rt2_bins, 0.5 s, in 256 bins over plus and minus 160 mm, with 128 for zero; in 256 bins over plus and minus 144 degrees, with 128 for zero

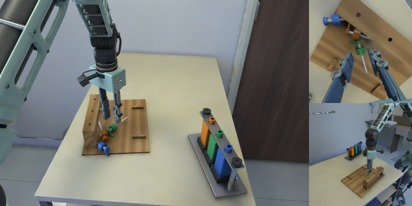R 478 312 75, 0 0 -100, -19 98 0, 37. Base. Camera 84 -286 623, 58 58 -57, 72 -70 2

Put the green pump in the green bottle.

0 128 128 112 128 128 128 187 128 128 128
